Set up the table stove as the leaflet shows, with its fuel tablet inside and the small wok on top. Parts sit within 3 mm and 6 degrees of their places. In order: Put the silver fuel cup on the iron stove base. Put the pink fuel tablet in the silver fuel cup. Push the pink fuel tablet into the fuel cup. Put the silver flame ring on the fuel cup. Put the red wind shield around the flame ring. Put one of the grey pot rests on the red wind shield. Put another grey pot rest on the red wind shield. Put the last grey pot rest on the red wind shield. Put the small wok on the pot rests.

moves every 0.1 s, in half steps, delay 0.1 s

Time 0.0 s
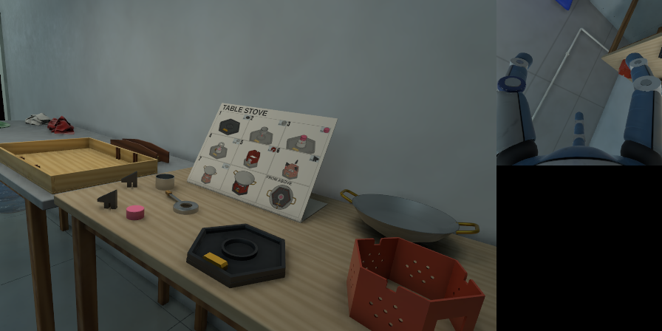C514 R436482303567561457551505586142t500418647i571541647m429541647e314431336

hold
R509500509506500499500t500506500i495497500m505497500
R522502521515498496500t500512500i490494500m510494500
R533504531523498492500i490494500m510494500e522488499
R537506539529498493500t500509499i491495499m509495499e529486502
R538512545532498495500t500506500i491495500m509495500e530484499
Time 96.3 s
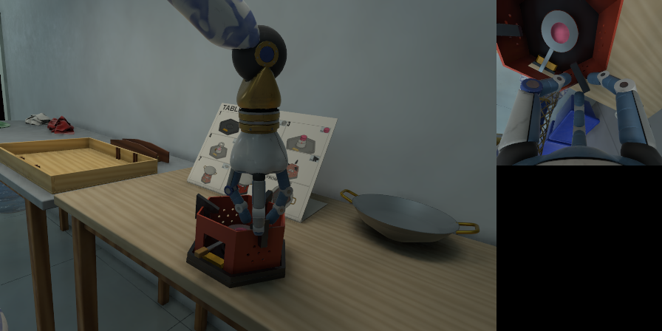C514 R509548361510599508585496447032t500476646i521512646m480512646e437446329

R518452513512488486500
R528474524515484481500
R533490529517482477500
R537500531518480475500
R537502531516480475500
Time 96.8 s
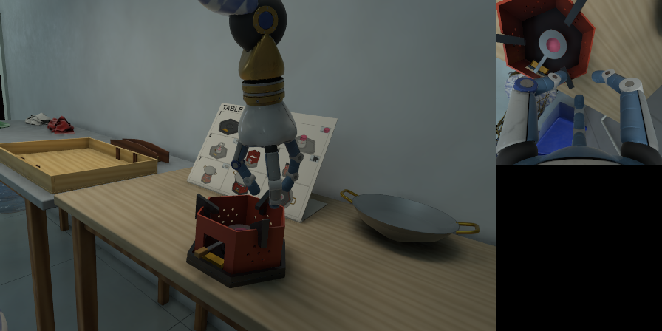C514 R514538366521595521590490457044t500470646i526515646m474515646e436439323

R539502530514482473500
R542504532514480471500
R546506533510480472500
R553508538504478473500e549510500
R558510543500476474500e550520510
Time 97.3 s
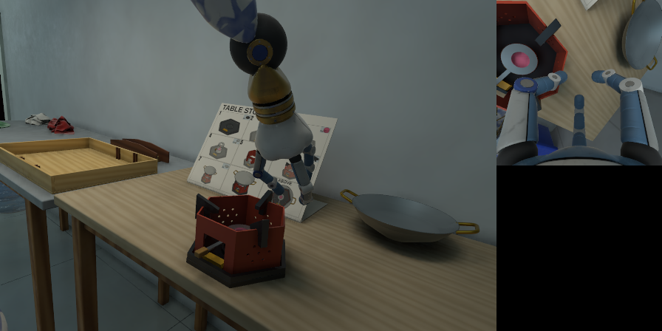C514 R526538375538584538592471472044t500470646i526515646m474515646e446438319

R562512547496476474500e551528516
R562512547492478473500e548534521
R560514545490480473500e540538524
R557514541487482472500
R555514540487484470500
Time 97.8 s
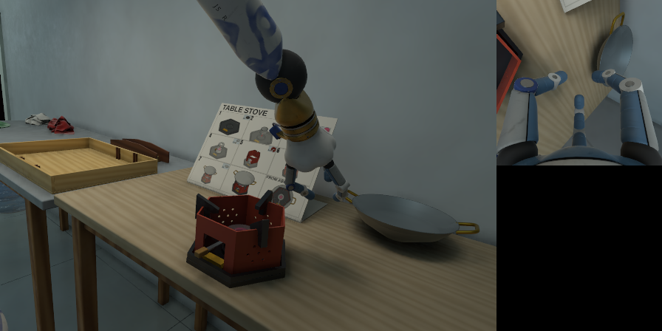C514 R543542388549576542586449493044t500470646i526515646m474515646e457446326

R551514538485486470500
R548514533485490470500
R544516534485492470500
R545516531483492470500
R541520530483492472500
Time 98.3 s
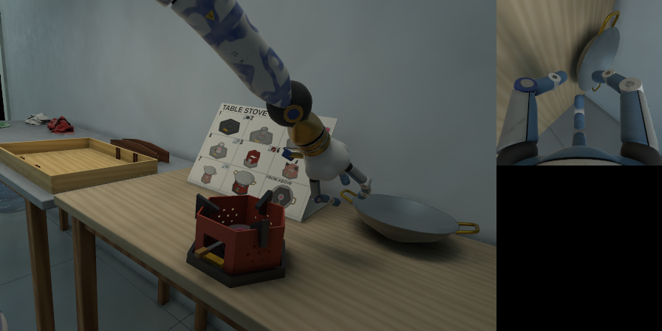C514 R558545397564567538568428512044t500470646i526515646m474515646e459461336

R534528525486494474500
R525536518489496482500
R514542512494498489500
R505536505
R500518500
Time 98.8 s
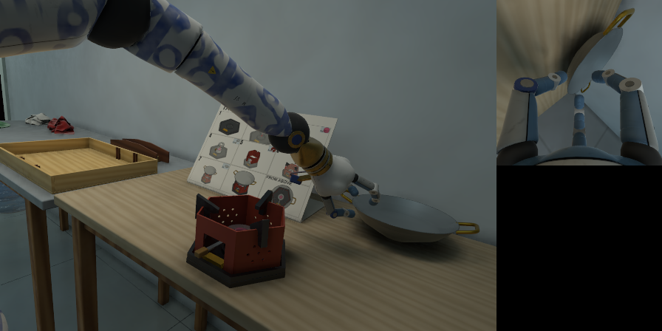C514 R566554403574558534553419524044t500470646i526515646m474515646e457480346

hold
hold
hold
R518516509500502500500
R533530519500504500500
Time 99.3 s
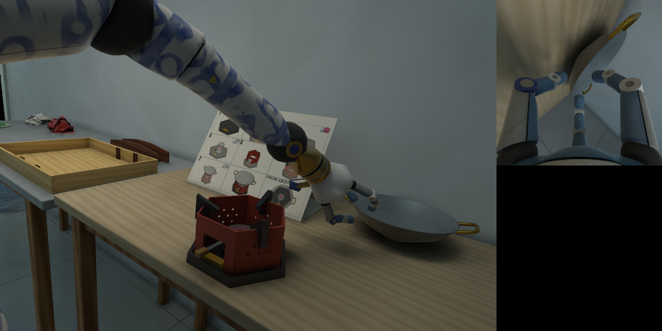C514 R566556403574557534552418524044t500470646i526515646m474515646e458481346

R536536525
R534534521
R529530514
R522524511
R511510506
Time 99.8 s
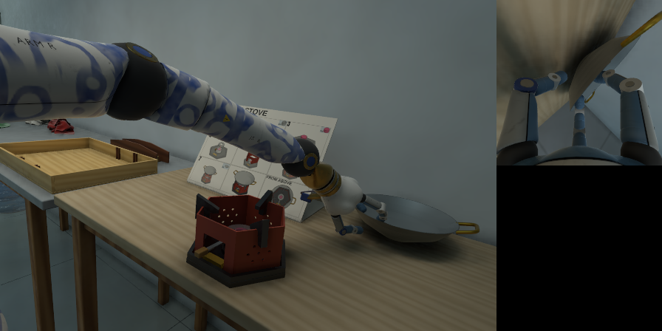C514 R576565407575558532553418523045t500470646i526516646m474516646e463502348

Ri500498501
hold
hold
R500502500t500504500i496497500m504498500
Ri495496499
